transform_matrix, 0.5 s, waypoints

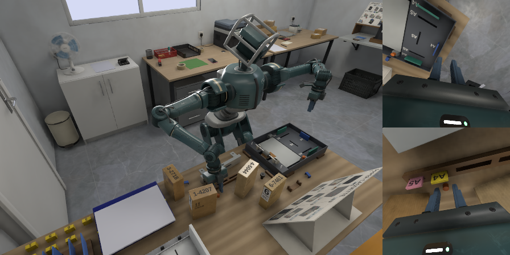R 394 -406 809, 30 0 -95, -2 100 0, 30. L 298 314 992, 1 1 -100, -28 96 0, 22. Base. Camera 879 -807 1673, -70 38 -61, 49 87 -2
right matrix: -0.953 -0.020 0.303 0.394 -0.019 1.000 0.005 -0.406 -0.303 -0.001 -0.953 0.809; gripper: 0.030
left matrix: -0.959 -0.282 0.009 0.298 -0.282 0.960 0.008 0.314 -0.011 0.005 -1.000 0.992; gripper: 0.022
base: 0.000 0.000 0.000

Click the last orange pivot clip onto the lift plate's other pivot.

right matrix: -0.952 -0.019 0.305 0.398 -0.019 1.000 0.004 -0.406 -0.305 -0.002 -0.952 0.798; gripper: 0.000
left matrix: -0.959 -0.282 0.010 0.298 -0.282 0.960 0.008 0.314 -0.012 0.005 -1.000 0.992
